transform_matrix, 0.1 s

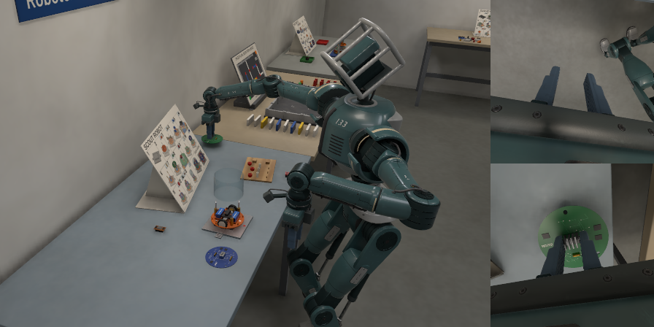R 480 -616 897, 0 -1 -100, -50 -87 1, 23. L 358 379 1022, -1 0 -100, -60 -80 1, 37. Base. Camera 714 1355 1819, -18 -86 -48, -98 18 4
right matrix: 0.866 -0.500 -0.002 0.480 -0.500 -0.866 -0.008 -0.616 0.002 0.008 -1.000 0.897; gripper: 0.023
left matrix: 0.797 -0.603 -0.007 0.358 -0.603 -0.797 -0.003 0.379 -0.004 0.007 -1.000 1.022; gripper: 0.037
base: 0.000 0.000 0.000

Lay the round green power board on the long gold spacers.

right matrix: 0.866 -0.500 -0.002 0.480 -0.500 -0.866 -0.008 -0.616 0.002 0.008 -1.000 0.898; gripper: 0.000
left matrix: 0.798 -0.603 -0.007 0.358 -0.603 -0.798 -0.003 0.379 -0.004 0.007 -1.000 1.022
base: 0.000 0.002 -0.002
